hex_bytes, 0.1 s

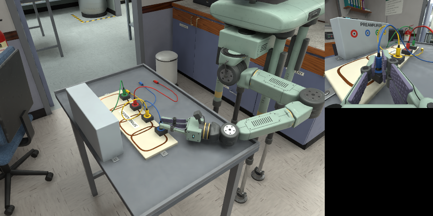R -1 632 765, -96 0 26, 26 0 96, 12. Base. Camera 1531, -1 59 81, 100 2 0

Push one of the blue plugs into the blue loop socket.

7E38038068007F07FFFFF800800800
